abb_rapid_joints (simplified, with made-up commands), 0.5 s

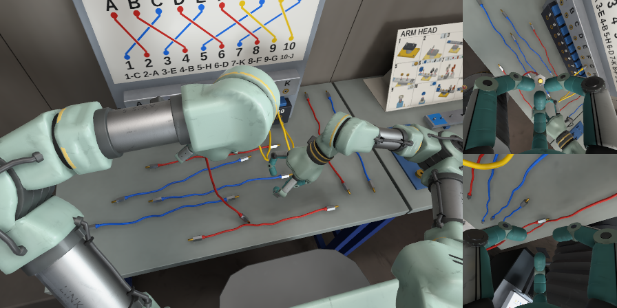R joints 80 40 -68 126 119 -95 -88, 413 -64 1004, 8 45 -89, -93 -30 -23, 42, tips 0 -29 133, 25 14 133, -25 15 133. L joints 134 30 -84 118 153 -130 -44, 411 130 1253, 50 14 -85, 86 -1 50, 13, tips 0 15 132, 14 -8 133, -10 -6 130. Torso joints 354. Base. Camera 74 168 1698, 55 -16 -82, -23 -97 3
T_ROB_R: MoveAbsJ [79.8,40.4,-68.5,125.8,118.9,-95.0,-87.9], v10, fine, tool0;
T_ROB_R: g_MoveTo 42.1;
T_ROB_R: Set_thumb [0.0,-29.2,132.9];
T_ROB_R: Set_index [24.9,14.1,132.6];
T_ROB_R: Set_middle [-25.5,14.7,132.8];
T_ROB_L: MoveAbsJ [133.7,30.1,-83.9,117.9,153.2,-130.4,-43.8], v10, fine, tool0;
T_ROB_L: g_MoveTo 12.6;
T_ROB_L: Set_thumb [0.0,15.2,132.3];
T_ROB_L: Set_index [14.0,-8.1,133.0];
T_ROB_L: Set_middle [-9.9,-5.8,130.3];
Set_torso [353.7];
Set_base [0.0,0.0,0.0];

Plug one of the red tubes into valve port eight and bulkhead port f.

T_ROB_R: MoveAbsJ [83.9,34.2,-76.4,123.9,119.1,-98.6,-75.5], v80, fine, tool0;
T_ROB_R: g_MoveTo 42.8;
T_ROB_R: Set_thumb [0.0,-28.5,132.7];
T_ROB_R: Set_index [25.4,14.4,132.5];
T_ROB_R: Set_middle [-25.3,14.8,132.4];
T_ROB_L: MoveAbsJ [133.6,30.3,-83.9,117.9,153.2,-130.5,-43.9], v10, fine, tool0;
T_ROB_L: g_MoveTo 0.4;
T_ROB_L: Set_thumb [0.0,11.5,129.9];
T_ROB_L: Set_index [9.9,-3.3,129.7];
T_ROB_L: Set_middle [-9.4,-5.4,130.3];
Set_base [0.1,0.0,0.0];
